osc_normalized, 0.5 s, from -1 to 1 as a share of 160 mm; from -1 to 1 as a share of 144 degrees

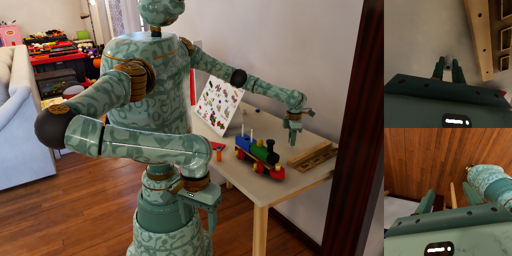R 321 -467 181, 0 0 -100, -96 26 0, 68. L 559 272 46, 0 0 -100, 25 -97 0, 19. Base. Camera 500 -999 711, -29 86 -43, 96 29 -6

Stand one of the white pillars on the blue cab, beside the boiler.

[0.000, 0.000, 0.000, 0.000, 0.000, 0.000, -0.24, -0.464, -0.305, 0.606, 0.002, 0.001, -0.195, 1.00, 0.000, 0.000, 0.000]
